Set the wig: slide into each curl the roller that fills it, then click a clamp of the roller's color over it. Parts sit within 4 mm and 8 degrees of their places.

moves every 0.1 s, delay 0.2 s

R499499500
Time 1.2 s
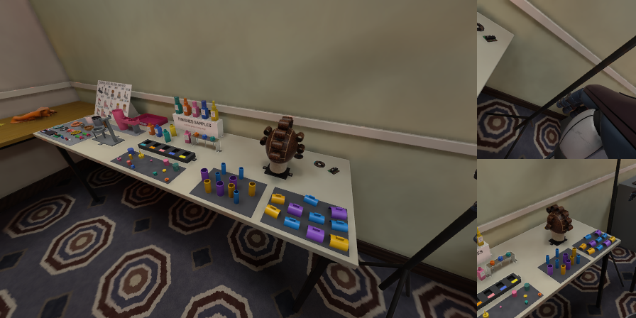C535 R615570301500600500575500566081t513490603i518589604m503590605r489590602l476588586e600525217 E549535

hold
Ri501500500r500491501l500498501
Rm501500500r500464495l502480506
R498500500i502500500m502500500r502447472l505455497
Rr502458456l506449473
Rr502482464l503469461
Rl502491469
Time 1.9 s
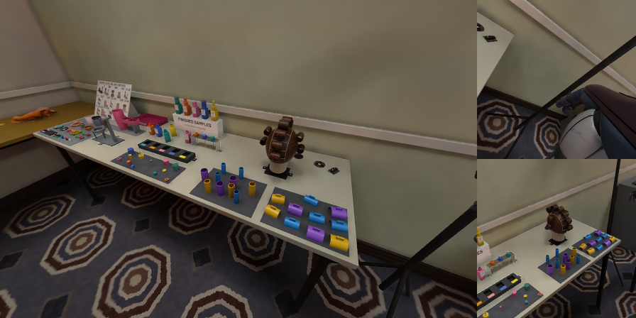C535 R615570301500600500575500566081t513490603i519589604m505590605r490541585l480552588e600525217 E549535

Rl500500489
Rr500500496l500501496
R495503502500499500500r500500498l500500498
R489508506500497500500r500500498
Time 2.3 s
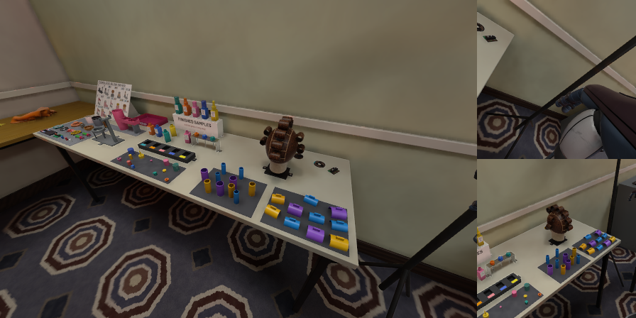C535 R615570301500600500575500566081t513489603i520589604m505590605r491533559l482532552e600525217 E549535

R480518510500494500500l501500499
R472528514500491500500
R466534516500488500500
R464536517500488500500
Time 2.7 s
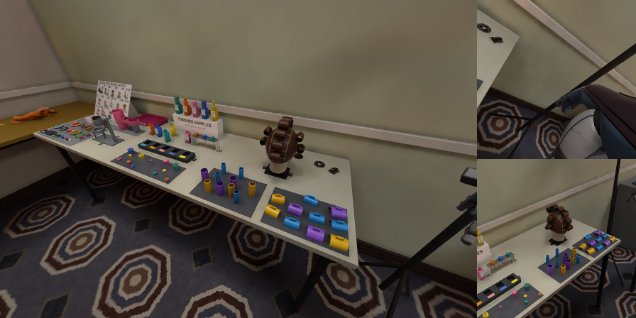C535 R612574303500600500573500569081t513489603i520589604m505590605r492533556l482532550e600526219 E549535

R463537517500488500500
R463537516500488500500
R463537515500487500500
R463536515500487500500
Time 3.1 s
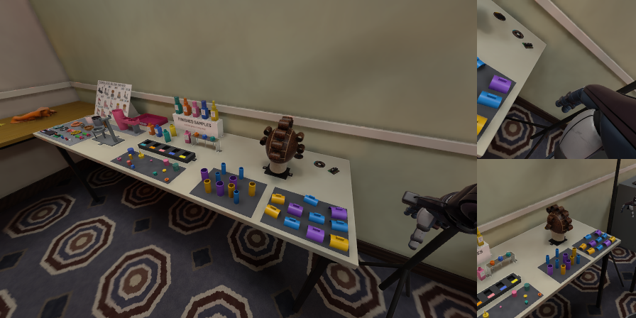C535 R596591310500600500558500581081t513489603i520589604m505590605r492533556l482533550e601534228 E549535

R464535514500488500500
R466532513500490500500e492516524
R470528511501491500500
R475522509501492500500
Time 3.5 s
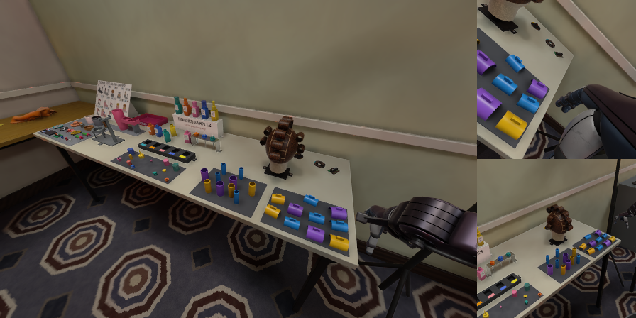C535 R583604316500600499545501589081t513489603i520589604m505590605r492533556l482533550e599540235 E549535

R482516506500494500500
R489510503500497500500
R494505502
R497502500500499500500
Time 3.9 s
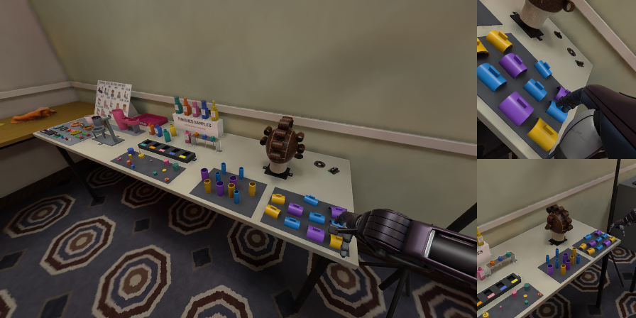C535 R573614320500600500534500594081t513489603i520589604m505590605r492533556l482533550e597546242 E549535

R499500500
hold
hold
hold
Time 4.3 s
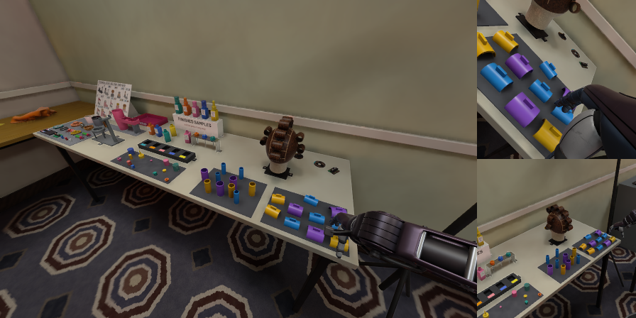C535 R572615320500600500533500594081t513489603i520589604m505590605r492533556l482533550e596547243 E549535

hold
R498499500
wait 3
R499498500
R499493500e500494500
R499486500e500486500
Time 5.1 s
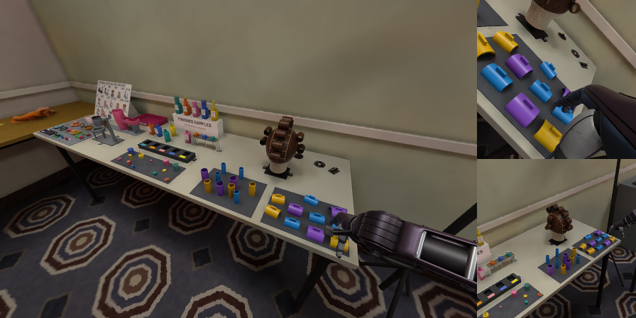C535 R571615320500600500533500594081t513489603i520589604m505590605r492533556l482533550e596547243 E549535

R499479500e500480500
R499478500e500478500
R499482500e500481500
R499489500
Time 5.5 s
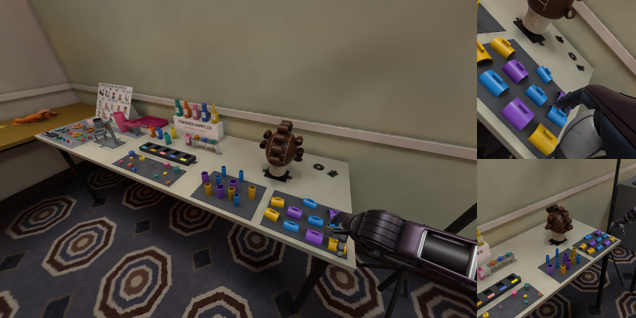C535 R571614320500600500533500594081t513489603i520589604m505590605r492533556l482533550e596546243 E549535

hold
hold
hold
hold
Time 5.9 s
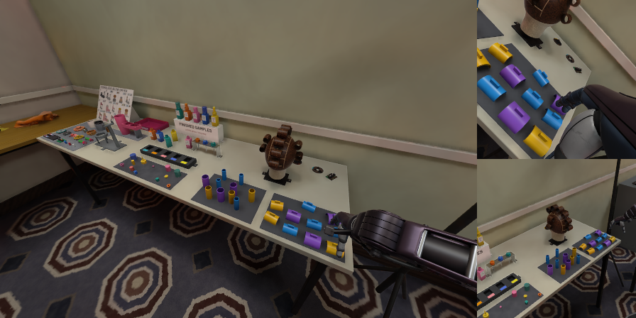C535 R571614320500600500533500594081t513489603i520589604m505590605r492533556l482533550e596546243 E549535

B500500501
B502500507
B506499516
B510498527
B513498537
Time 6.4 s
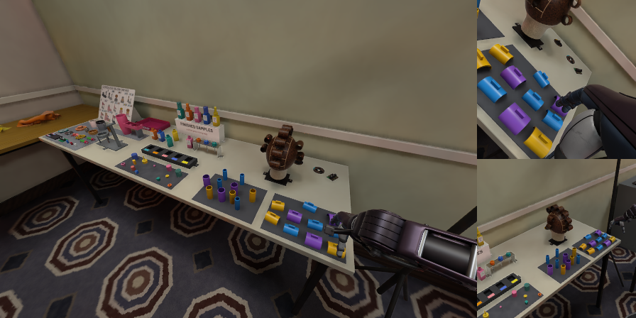C535 R572614320500600500533500594081t513489603i520589604m505590605r492533556l482533550e596546243 E549535

B516498546
B519498555
B521497563
B523497569
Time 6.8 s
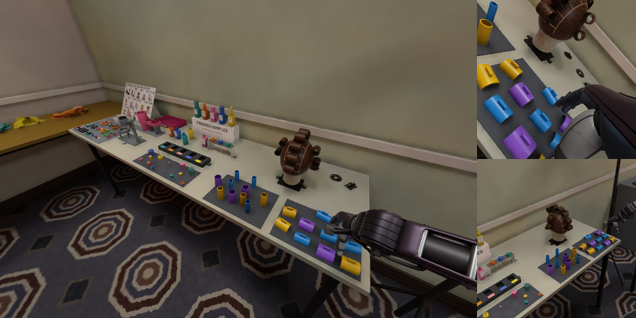C535 R572614320500600500533500594081t513489603i520589604m505590605r492533556l482533550e596546241 E549535

B526497574
B527497578
B528497581
B528497583
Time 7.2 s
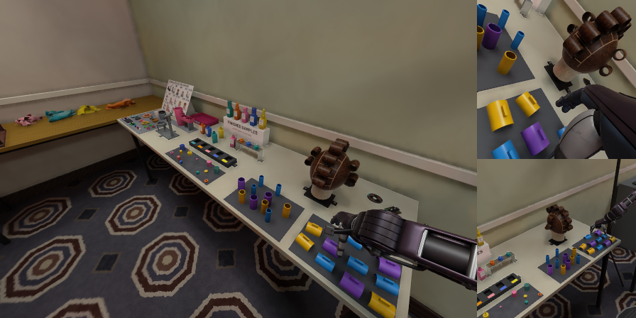C535 R571614320500600500533500594081t513489603i520589604m505590605r492533556l482533550e596546240 E549535

B528497582
B528497580
B528497579
B525497574
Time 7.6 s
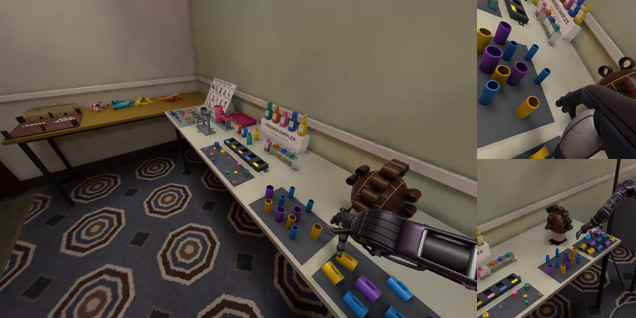C535 R571614320500600500533500594081t513489603i520589604m505590605r492533556l482533550e596546243 E549535

B523497569
B521497562
B519498555
B516498546
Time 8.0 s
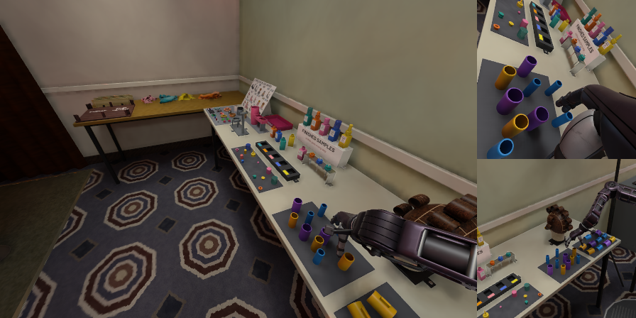C535 R571614320500600500533500594081t513489603i520589604m505590605r492533556l482533550e596546243 E549535

B513498538
B510498528
B506499518
hold
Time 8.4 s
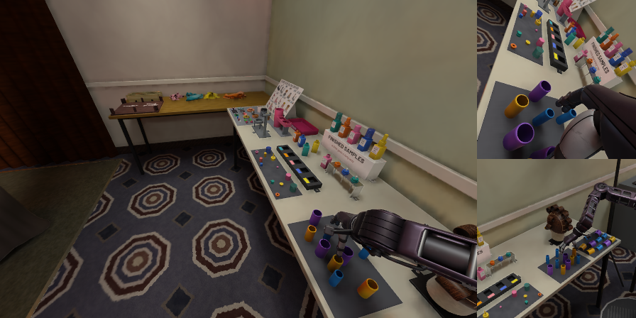C535 R571614320500600500533501594081t513489603i520589604m505590605r492533556l482533550e596546241 E549535

hold
hold
hold
hold
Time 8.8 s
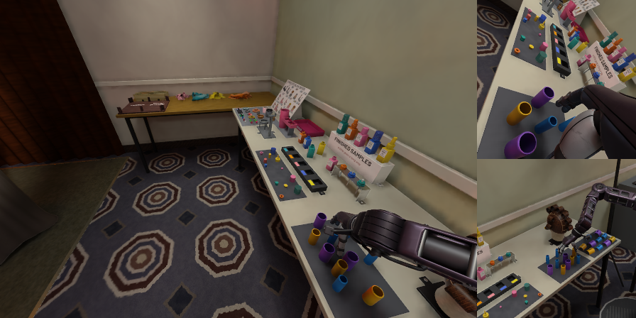C535 R571614320500600500533500594081t513489603i520589604m505590605r492533556l482533550e596546243 E549535

hold
hold
E498500
E482503
E453507
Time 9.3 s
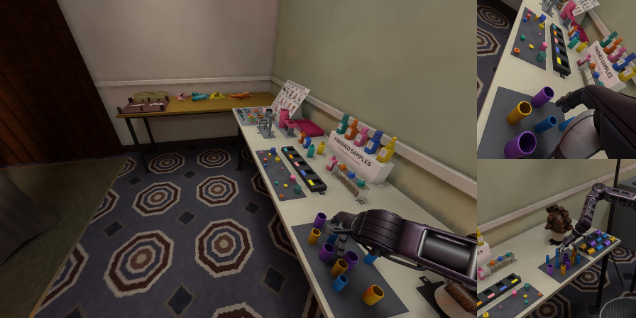C535 R571614320500600500533500594081t513489603i520589604m505590605r492533556l482533550e596546243 E549535

E418512
E388516
E371518
E369519
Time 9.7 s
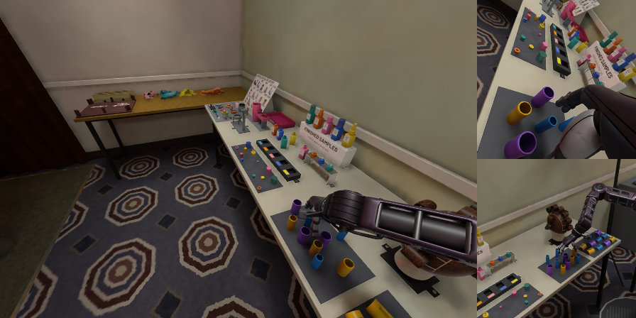C537 R551614333500600500512500599081t513489603i520589604m505590605r492533556l482533550e591545263 E537537

E384517
E414512
hold
hold
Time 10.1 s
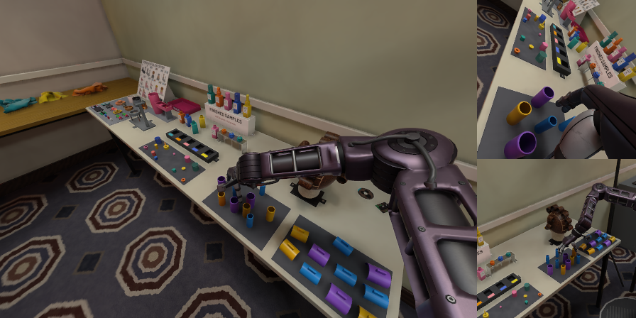C541 R487612345500600500457500590081t513489603i520589604m505590605r492533556l482533550e559544307 E504541

hold
hold
hold
hold
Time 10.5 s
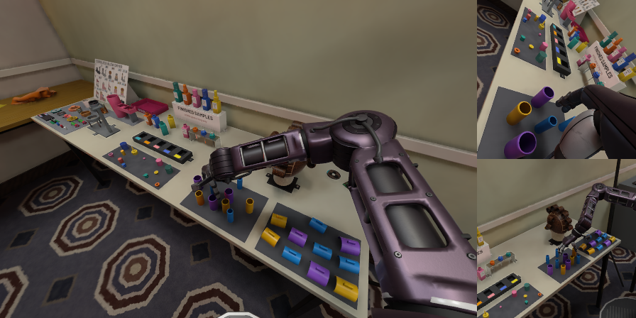C542 R479612343500600500450500587081t513489603i520589604m505590605r492533556l482533550e553544312 E500542

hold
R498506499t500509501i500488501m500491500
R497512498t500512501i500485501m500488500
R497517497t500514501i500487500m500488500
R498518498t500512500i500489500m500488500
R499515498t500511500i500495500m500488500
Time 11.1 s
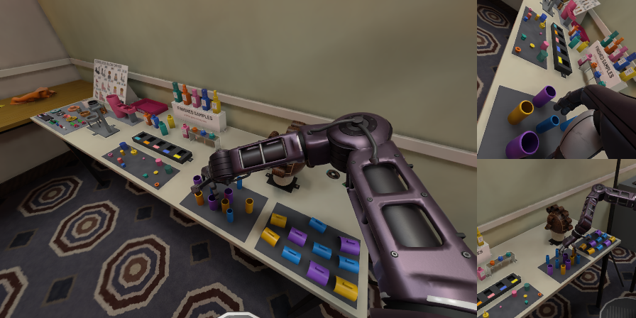C542 R478615343500600500450500586066t513499605i520576605m505580605r492533556l482533550e552547312 E500542

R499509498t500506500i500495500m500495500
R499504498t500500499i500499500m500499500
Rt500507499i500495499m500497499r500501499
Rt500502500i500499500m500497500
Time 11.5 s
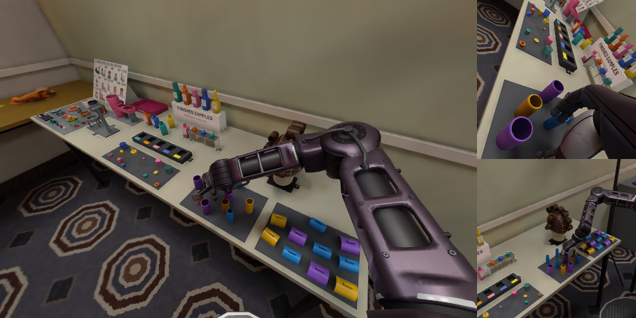C542 R478620343500600500450500587046t513510605i520569605m505569605r492533556l482533550e552550313 E500542

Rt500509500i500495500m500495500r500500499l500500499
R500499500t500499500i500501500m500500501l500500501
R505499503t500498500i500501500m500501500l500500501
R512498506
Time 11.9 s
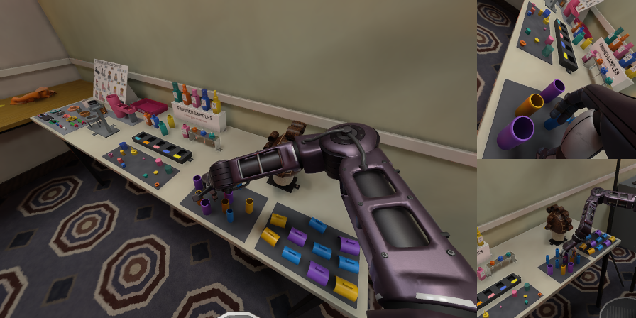C542 R478621342500600500450500587036t513516604i520564605m505565605r492534555l482533549e552550313 E500542

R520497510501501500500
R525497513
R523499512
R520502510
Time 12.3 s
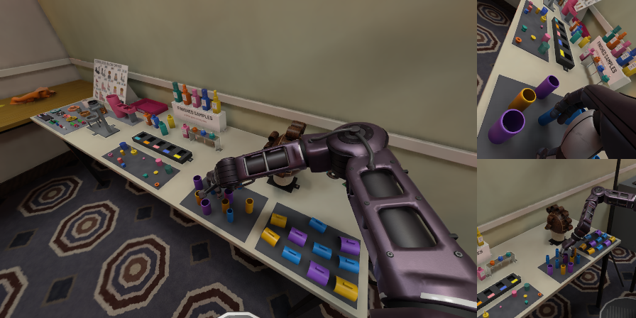C542 R483620345500600500450500587041t513513604i520566605m505567605r492534555l482533550e556549312 E500542

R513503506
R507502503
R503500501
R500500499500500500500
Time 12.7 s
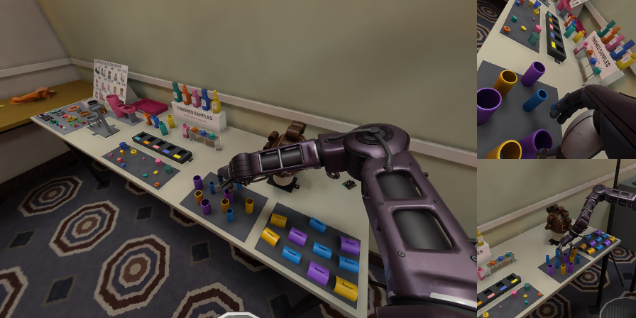C542 R491621350500600500451500587041t513513604i520566605m505567605r492534555l482533550e562549310 E500542

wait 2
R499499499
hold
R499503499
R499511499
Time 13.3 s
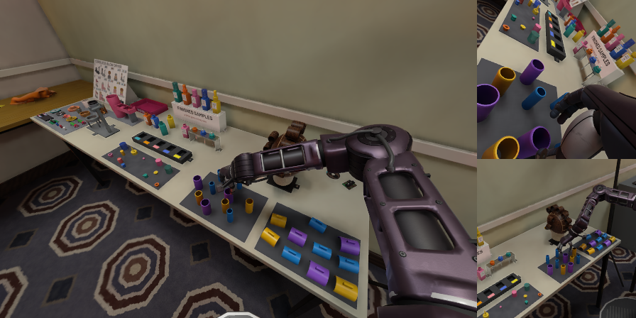C542 R492621350500600500450500587041t513513604i520566605m505567605r492534555l482533550e563549310 E500542

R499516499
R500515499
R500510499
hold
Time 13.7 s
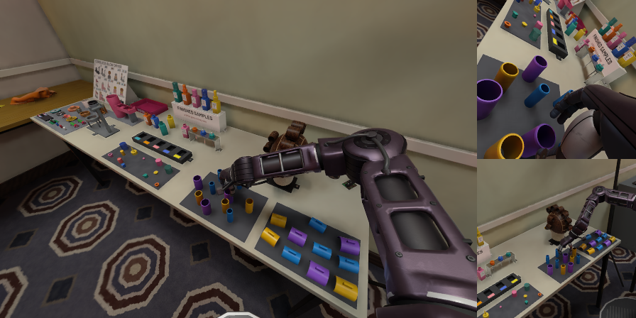C542 R492626350500600500451500587041t513513604i520566605m505567605r492534555l482533550e562553311 E500542

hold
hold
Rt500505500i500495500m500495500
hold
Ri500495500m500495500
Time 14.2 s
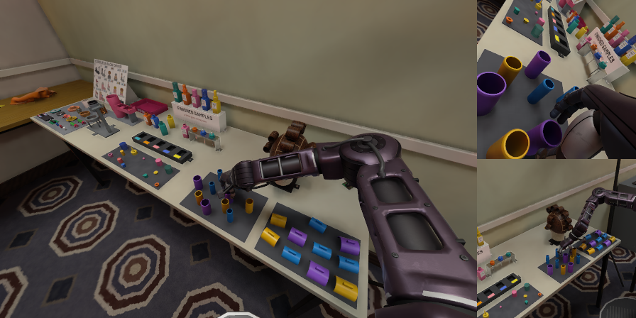C542 R492627350500600500450500587041t513513604i520566605m505567605r492534555l482533550e562554311 E500542

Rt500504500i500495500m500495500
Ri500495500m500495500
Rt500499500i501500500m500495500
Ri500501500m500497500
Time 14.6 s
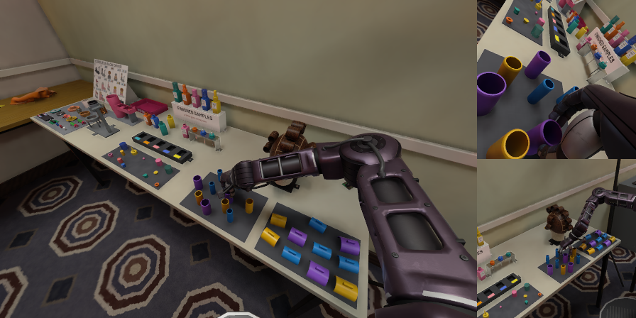C542 R492627350500600500450500587029t513518604i520560605m505560605r492534555l482533550e562554311 E500542

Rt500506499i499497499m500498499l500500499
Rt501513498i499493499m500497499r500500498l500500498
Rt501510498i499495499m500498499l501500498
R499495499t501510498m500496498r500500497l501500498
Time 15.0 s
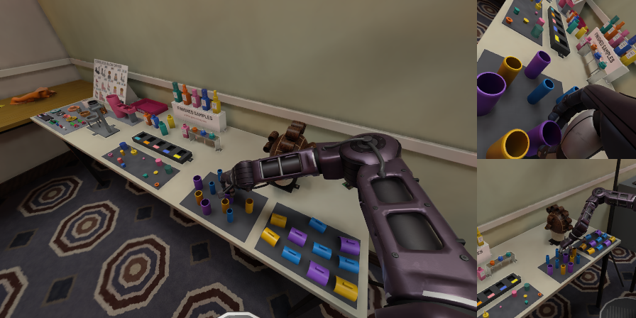C542 R492627350500600500450500587028t513517604i520559605m505558605r492534555l482533550e562554311 E500542

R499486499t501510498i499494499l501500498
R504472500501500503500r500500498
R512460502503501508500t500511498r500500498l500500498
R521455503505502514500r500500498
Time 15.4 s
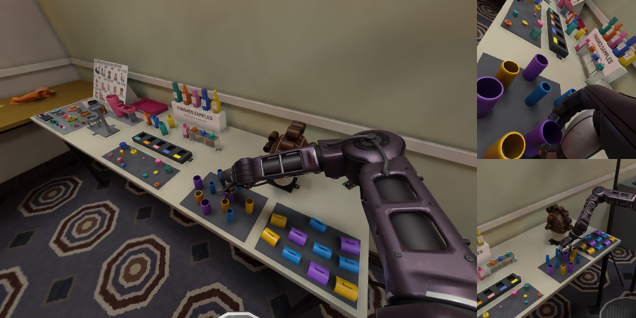C542 R492624350499600500450499587027t513519604i520559605m505558605r492533552l483533547e562552310 E500542

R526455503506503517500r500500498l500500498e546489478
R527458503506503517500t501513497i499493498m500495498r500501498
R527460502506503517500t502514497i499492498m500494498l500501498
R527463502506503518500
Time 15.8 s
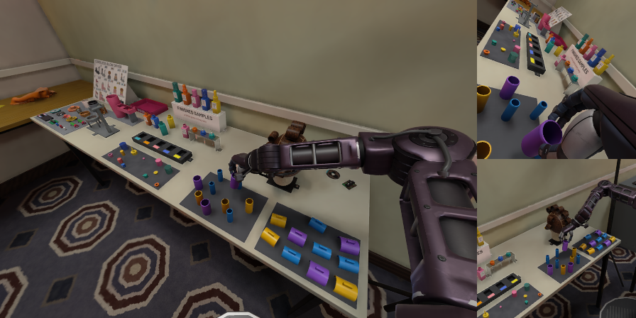C542 R502604352477597509456481588027t512519604i520558605m505558605r492533549l482533545e581546302 E500542

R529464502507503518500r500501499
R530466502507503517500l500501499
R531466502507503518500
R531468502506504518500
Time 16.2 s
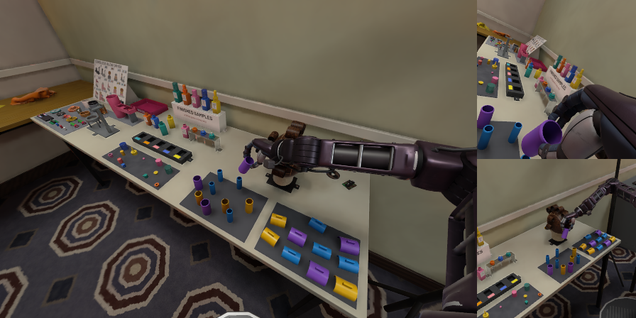C542 R512590353457588518465465587026t513519604i520558605m505557605r492535548l482534544e594547292 E500542

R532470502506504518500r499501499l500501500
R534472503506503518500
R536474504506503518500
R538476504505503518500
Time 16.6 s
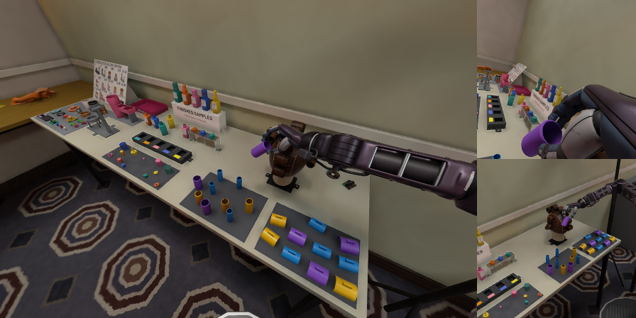C542 R527575355435570530483449584026t513519604i520558605m505557605r491536547l482535543e607552276 E500542

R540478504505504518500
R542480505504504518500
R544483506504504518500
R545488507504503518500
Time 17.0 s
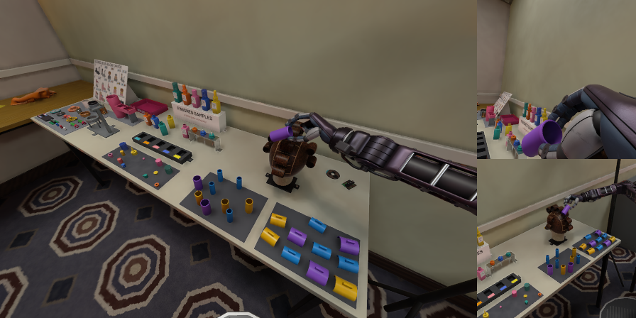C542 R541566357422551537499441581026t513519604i520558605m505557605r491536547l481535543e611555268 E500542

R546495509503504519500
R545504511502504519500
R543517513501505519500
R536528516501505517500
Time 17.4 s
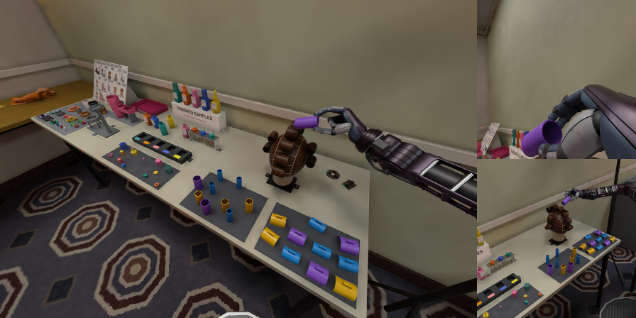C542 R560561360414527543520440578026t513519604i520558605m505557605r491536547l481535543e614558262 E500542

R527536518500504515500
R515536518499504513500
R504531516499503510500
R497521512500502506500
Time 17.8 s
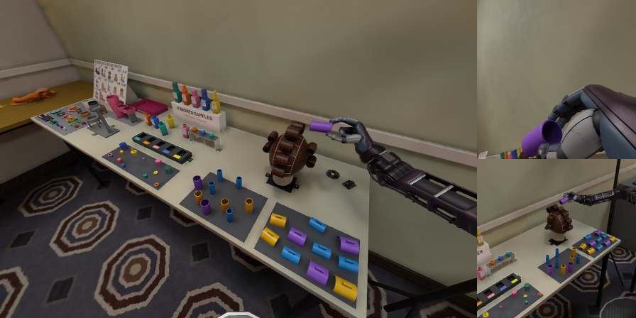C542 R574573367412506548537446576026t513519604i520558605m505557605r491536547l481535543e612564266 E500542

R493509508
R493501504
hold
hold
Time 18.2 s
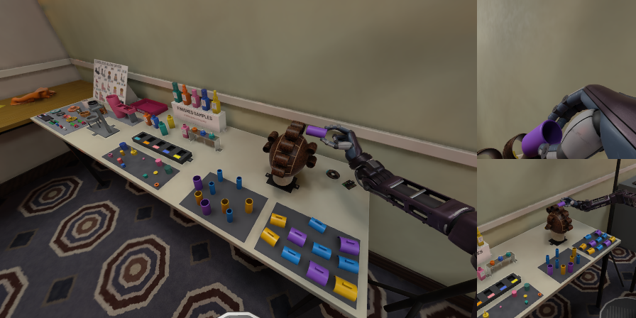C542 R574580372413500550543450575026t513519604i520558605m505557605r491536547l481535543e607571272 E500542

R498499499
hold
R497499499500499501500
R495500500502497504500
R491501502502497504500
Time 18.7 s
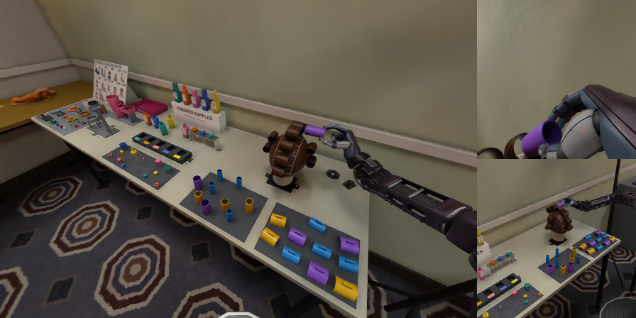C542 R573580372413500550543450575026t513519604i520558605m505557605r491536547l481535543e607571272 E500542

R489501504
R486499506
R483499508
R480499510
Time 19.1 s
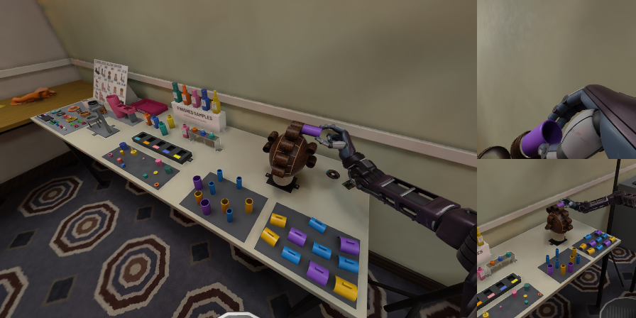C542 R570580374412496547543450575026t513519604i520558605m505557605r491536547l481535543e605572275 E500542

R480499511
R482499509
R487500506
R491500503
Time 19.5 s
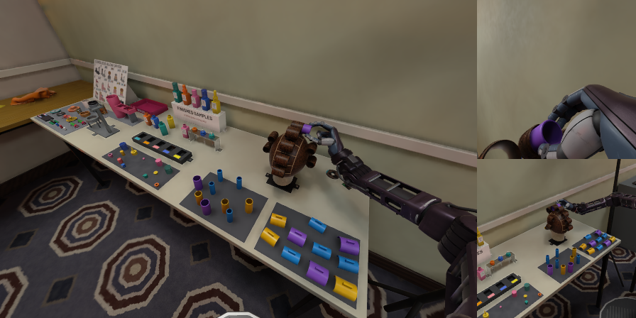C542 R562580378412495547543450575026t513519604i520558605m505557605r491536547l481535543e602574279 E500542

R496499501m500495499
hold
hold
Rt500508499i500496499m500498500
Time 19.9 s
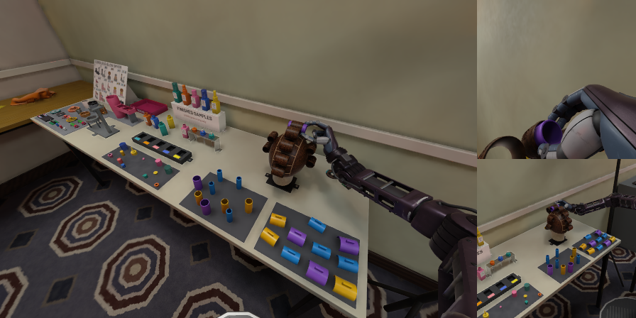C542 R560580380412496548543450575026t513519604i520558605m505557604r491536547l481535543e600575281 E500542

Rt499500500i500501500m500501500
Rt500498500i500502500m500502500
Rt500497500i500505500m500505500
Rt500497500
Rm500505501
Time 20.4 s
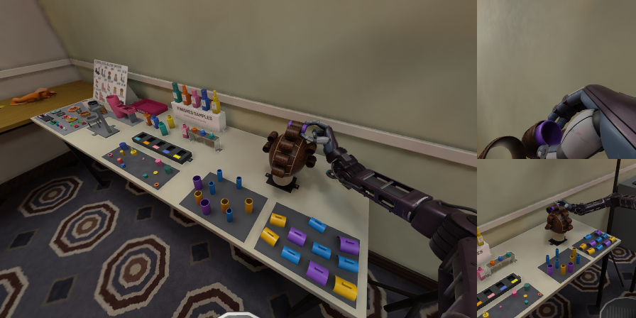C542 R560580380412496548543450575030t513516605i520560605m505557603r491536547l481535543e600575281 E500542

Rt500499500m500505502
Rm500505502
R501498497m500506502
R508497492m500506502
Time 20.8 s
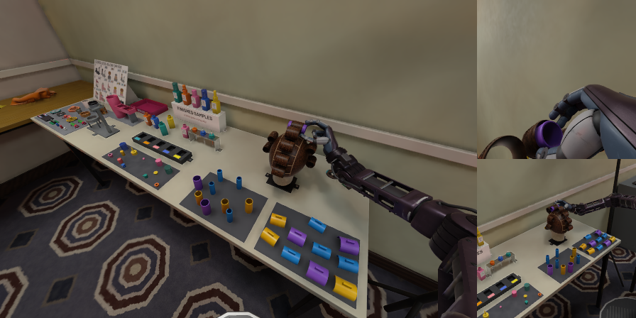C542 R560580380412496548543450575035t512514605i520563605m505559603r491536547l481535543e600575281 E500542

R511494481500498495500i500501500m500502501r500499502l500500501
R505489469499497487500r500498505l501498504
R496489462499496482500r500500504l500499503
R488494460499495481500r500500502l501498504
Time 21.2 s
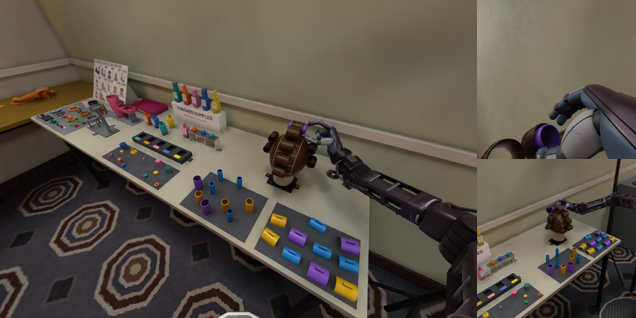C542 R562579376412498547541449576038t512514605i520564605m505565605r491535548l481535543e604573277 E500542

R483501462498495481500r500500502l500499503
R481506463497495480500l501499502
R479509464497495480500r500500502l500500501
R477511465498495480500r500500502l500500501
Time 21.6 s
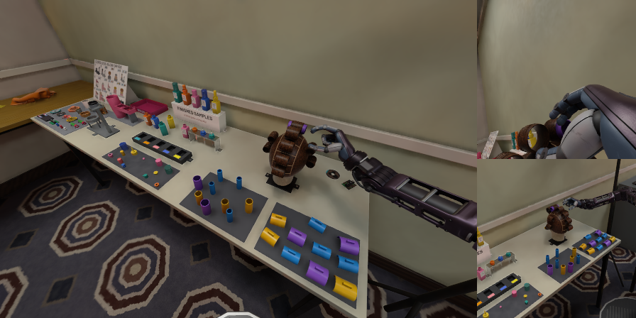C542 R559578361412522542523443579038t512514605i520564605m505564605r491534552l482533548e612566265 E500542

R476512467497495481500l500500501
R475513469497495481500
R474514473496495481500r500500501
R473516477496496481500
